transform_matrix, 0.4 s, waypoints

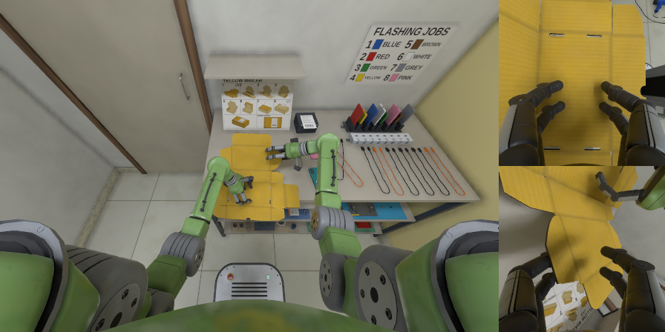R 614 -111 144, 28 73 -62, -40 68 62, 56, tips 18 -36 147, 18 36 147, -18 37 147, -18 -36 147. L 465 12 26, -3 -42 -91, -100 5 1, 56, tips 18 36 147, 18 -36 147, -18 -35 146, -18 37 147. Base. Head 0 56. Camera 102 -1 810, 56 0 -83, 0 -100 0
right matrix: -0.875 -0.396 0.278 0.614 -0.074 0.678 0.732 -0.111 -0.478 0.620 -0.622 0.144; gripper: 0.056; thumb: 0.018 -0.036 0.147; index: 0.018 0.036 0.147; middle: -0.018 0.037 0.147; ring: -0.018 -0.036 0.147
left matrix: -0.041 -0.999 -0.026 0.465 -0.906 0.049 -0.421 0.012 0.422 0.006 -0.907 0.026; gripper: 0.056; thumb: 0.018 0.036 0.147; index: 0.018 -0.036 0.147; middle: -0.018 -0.035 0.146; ring: -0.018 0.037 0.147
base: 0.000 0.000 0.000
head: 0.000 0.978

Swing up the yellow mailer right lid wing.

right matrix: -0.748 -0.644 0.158 0.578 -0.328 0.566 0.756 -0.113 -0.577 0.514 -0.635 0.159; gripper: 0.054; thumb: 0.018 -0.034 0.147; index: 0.018 0.037 0.147
left matrix: -0.038 -0.998 -0.041 0.463 -0.905 0.051 -0.423 0.012 0.424 0.021 -0.905 0.018; gripper: 0.055; index: 0.018 -0.036 0.146; middle: -0.018 -0.041 0.148; ring: -0.018 0.035 0.147
